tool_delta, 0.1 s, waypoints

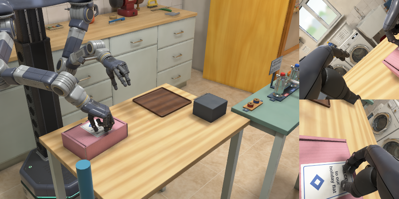R -184 659 965, 0 100 0, 99 0 16, 21, tips 14 28 124, 24 64 125, 6 65 125, -9 41 66, -21 39 59. L -119 567 1157, 40 84 -36, -48 53 70, 96, tips 16 12 123, 24 -106 124, 6 -106 125, -10 -40 66, -22 -39 60. Base. Camera 741, 0 48 88, 100 -1 0

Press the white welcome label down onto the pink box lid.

R499499495501500499501t501501499i500501500m500500500r500500500l500500500 L501500501501500499500t500500500i500501500m500499500r500500500l500500500 B500500500
